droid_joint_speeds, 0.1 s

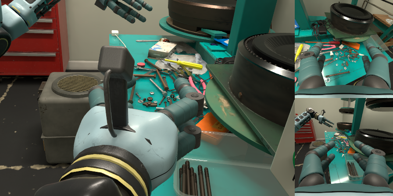R joints -27 31 -4 139 99 -46 19, 343 -49 249, 35 94 -3, 93 -35 8, 44, tips 19 -28 131, 19 32 132, -19 32 132, -19 -32 132. L joints -20 24 61 118 -89 84 -128, 381 458 248, 81 -40 -42, -37 -91 17, 104, tips 19 61 132, 19 -59 133, -19 -59 133, -19 59 133. Torso joints 734. Camera 293 -324 398, 14 87 -47, 99 -13 6

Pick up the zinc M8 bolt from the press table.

[-0.04, -0.29, -0.71, -0.12, -0.65, 0.39, -0.03, 0.73, 0.000, 0.000, 0.000, 0.000, 0.000, 0.000, 0.000, 0.000, 0.000, 0.000, 0.000, 0.000, -0.10, 0.03, -0.34, 0.17, -0.82, -0.31, 0.62, 0.28, 0.000, 0.015, -0.007, 0.000, -0.024, -0.012, 0.000, -0.024, -0.012, 0.000, 0.024, -0.012, 0.000]
